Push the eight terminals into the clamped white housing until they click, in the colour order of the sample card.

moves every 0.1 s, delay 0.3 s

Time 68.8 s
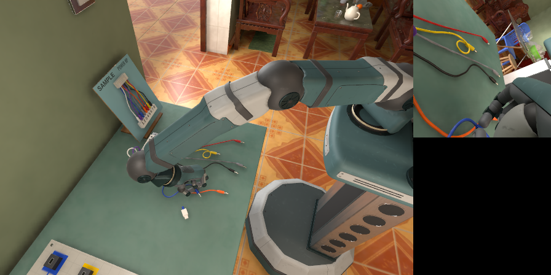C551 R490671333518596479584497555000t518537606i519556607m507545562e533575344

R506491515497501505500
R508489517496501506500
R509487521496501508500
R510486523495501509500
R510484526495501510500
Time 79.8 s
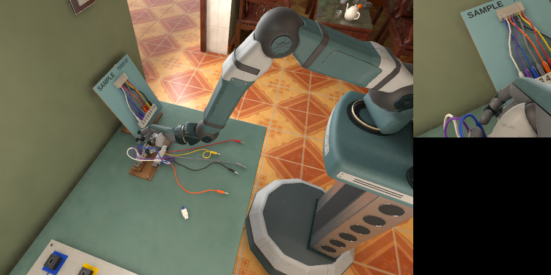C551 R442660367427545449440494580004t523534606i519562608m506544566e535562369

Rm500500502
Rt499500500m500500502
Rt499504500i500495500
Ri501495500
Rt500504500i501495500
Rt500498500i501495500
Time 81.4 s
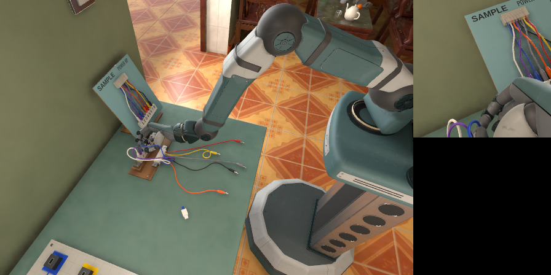C551 R442659367427545449440493580000t518538605i520551606m507543571e536560369

R500502500
R499503499t503524483i505478482m500500497
R500507499
R500510499t503521486i504482486m500501498
R501513499t503519488i504484488
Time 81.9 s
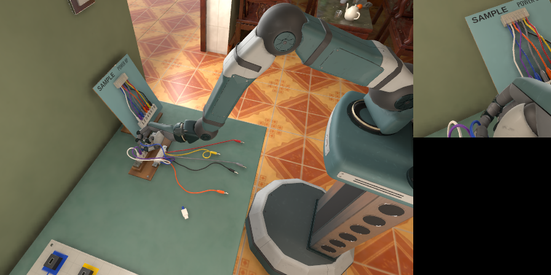C551 R442658367427545449440493580000t518540605i520549606m507543566e536560369

R502516499t502516490i503485490m500501500
R502518498t502516491i503486491m500500501
R502519498
R502519498t502515492i503487492m500500502
R502516499
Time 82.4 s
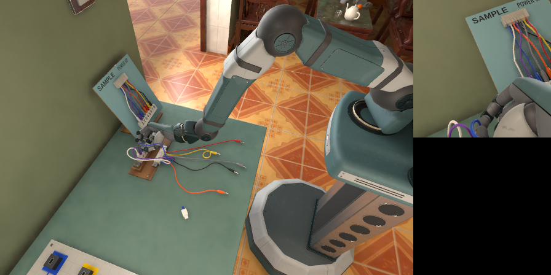C551 R442658367426544449440492579000t518540605i520549606m507544563e535561369

R502516500
Rt502516491i503486491
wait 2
R501510500t502517490i503485490
R501504500
R500501500t503519489i504484489
R500499499
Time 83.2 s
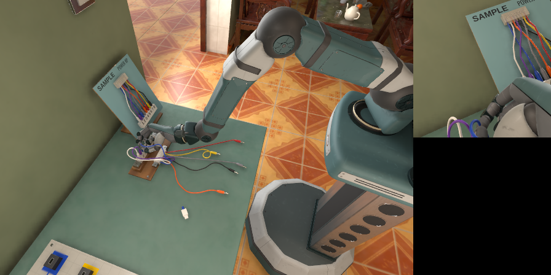C551 R442659367426544449440491579000t518540605i520549606m507544566e535562369

R500498499
Rt502516490i503487490
R500499500500500500500t502513492i503489492
R500499499t502511494i502491494m500500501
Rt502509495i502493495
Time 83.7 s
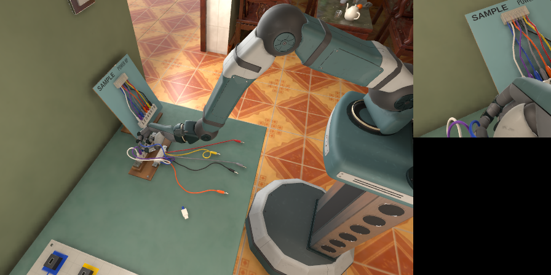C551 R442659367427545449440493579000t518540606i520549607m507544566e536560369

R500500499t501505497i501498497m500500502
Rt500496499i499508499
Rt499489501i498515500m500498505
R500500500t500487502i498515500
Rm499499504
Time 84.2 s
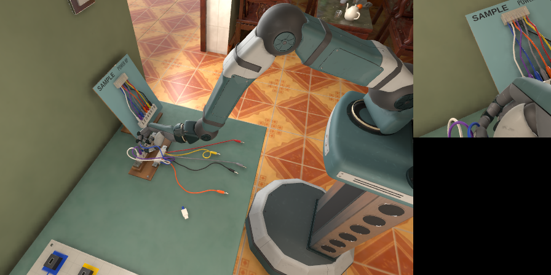C551 R442659367427545449440493579000t518540606i519550608m507544566e536560369

R500501500t500497500i499503501m499501504
hold
Ri500499500
R500500501
hold
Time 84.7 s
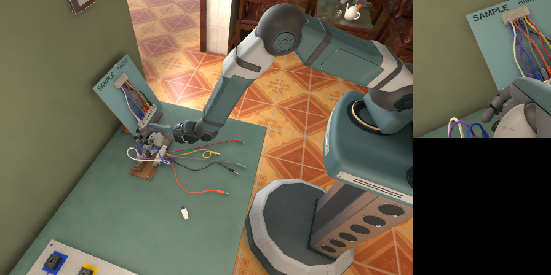C551 R442659366427545448439493579012t518528607i517566607m506543573e536560369

R502497502
R505493503
R509490506500501500500
R512488509499502499500
R513482510498502497500
R513477510497503495500
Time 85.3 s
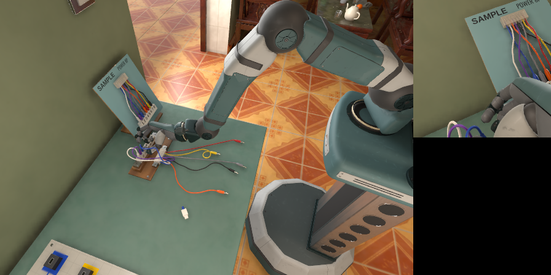C551 R443657367427545449440493580012t517528607i517566608m506543574e536558369

R514478508495503492500
R515484506493504489500
R518491503492504487500
R522496500490505486500
R524499498489506485500
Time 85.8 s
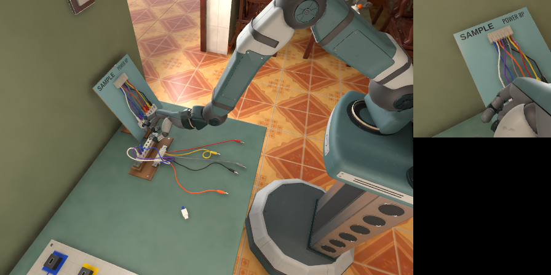C551 R450648372428548450443501582012t517528607i517566608m506543574e543546371

R524499496489506484500
R523499494489507484500
R524499493489507484500
R524499494490508484500
R524499494490508484500
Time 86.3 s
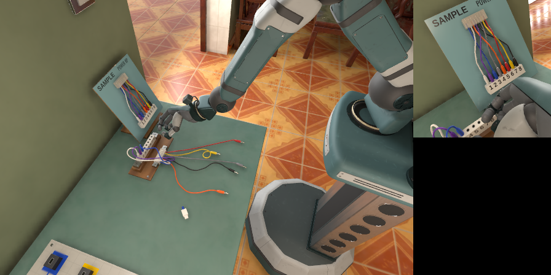C551 R462646371437556447457532584012t517528607i517566608m506543574e552534370

R524499494491509484500
R525500494492509484500
R524500494492509484500
R524500494493510484500
R524501495494510483500
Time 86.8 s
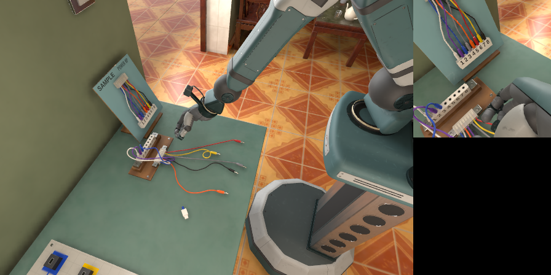C551 R475646368444562445482556581012t517528607i517566608m506543574e560527368

R525503495495510483500
R525504495495511483500
R525505495496511483500
R525505495497511483500
R526507495498511483500
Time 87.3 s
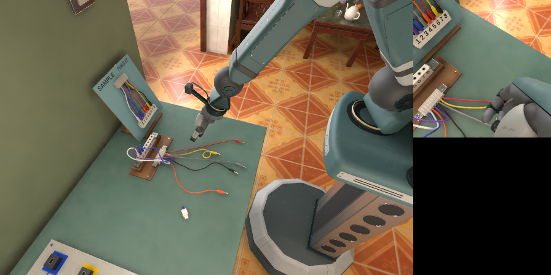C551 R488647365454570446514566574012t517528607i517566608m506543574e565523367

R526508495499511483500
R525509495500510483500
R524509495501510483500
R524510496502511482500
R523510496502511482500
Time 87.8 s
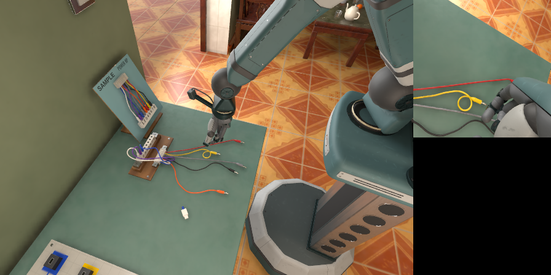C551 R502651362465580451548560565012t517528607i517566608m506543574e565523365

R522511496503510483500
R522511496504510483500
R521512496505510483500
R518512496506509484500
R516513497506508485500
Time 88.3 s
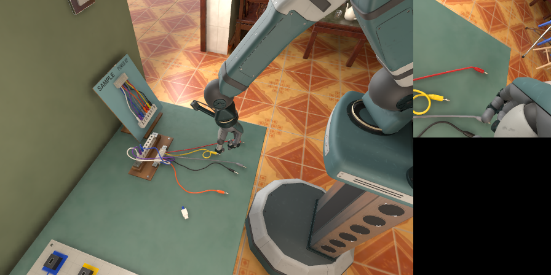C551 R515656360483590459575539554012t517528607i517566608m506543574e560527363

R514514498506507486500
R512514498506506488500
R509513498505505490500
R508511498504504492500
R506509499503503494500
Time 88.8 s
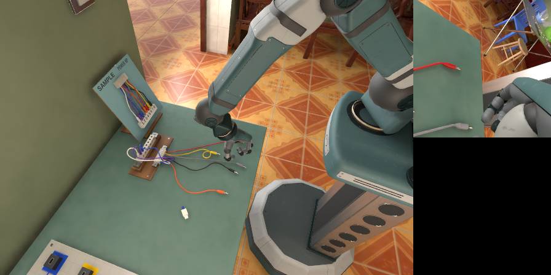C551 R524662358501595469588513545012t517528607i517566608m506543574e551536361

R505506500503502495500
R502503500
hold
R500500500500500500500
hold
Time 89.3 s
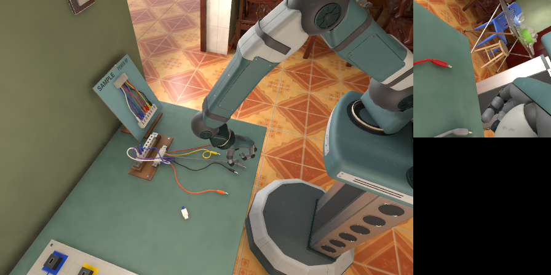C551 R528668358514596476592497539012t517528607i517566608m506543574e545543359

R500501500
R500507501
R499513502
R499516502
R499515501500501500500
R500512501
R500509501
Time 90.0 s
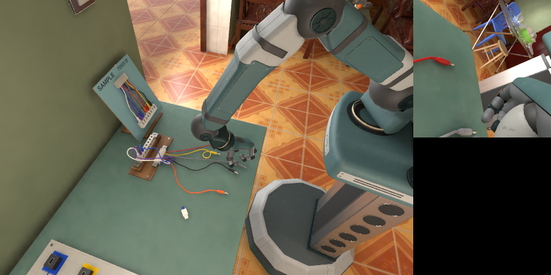C551 R528671358514596476592496539012t517528607i517566608m506543574e543546359

R500505501
hold
hold
Rt501500500
hold
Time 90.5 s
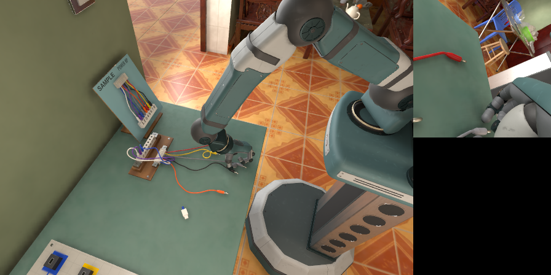C551 R528676359513596476592497538012t517528606i517566608m506543574e541549360

hold
Rt500505501i500496501
hold
Ri501495500
Rt500502500i500495500
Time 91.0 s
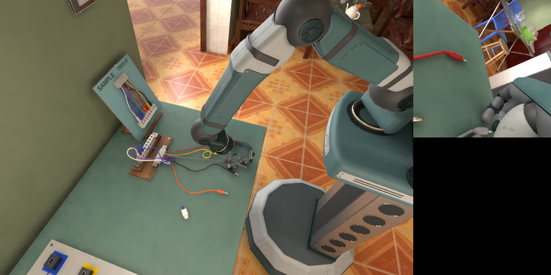C551 R528676359513596476592497538011t518528606i517566607m506543574e541549360

Ri500495500
Rt500501500i500495500
Rt500497500i500495500
Rt500500499i500499500m500500499
Rt501503499i501499499m500500497
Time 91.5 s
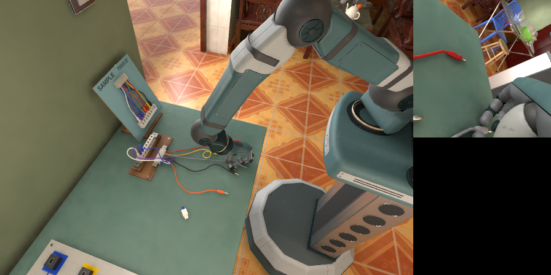C551 R528676359514596476592497538004t517533606i518560607m506543574e541549359

Rt501506498i500498498
Rm500500497
Rt501505499i501496499m500500497
Ri501496499m500500497
Rm500500497
